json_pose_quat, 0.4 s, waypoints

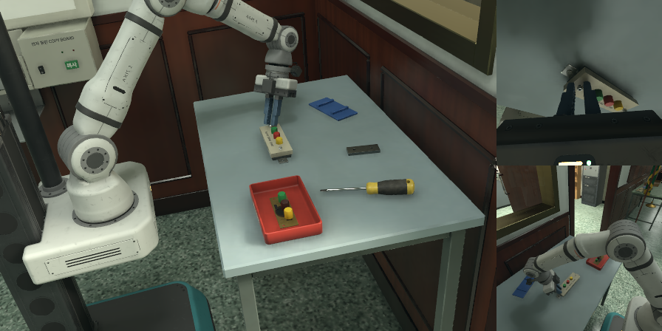R 538 129 799, -31 -26 -92, 64 -77 0, 13. Base. Camera 240 -1089 1414, 15 84 -51, 96 -24 -12
{"arm": {"position": [0.538, 0.129, 0.799], "rotation": [0.070, 0.920, 0.334, -0.193], "gripper": 0.013}, "base": [0.000, 0.000, 0.000]}

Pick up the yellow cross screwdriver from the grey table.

{"arm": {"position": [0.538, 0.129, 0.830]}}
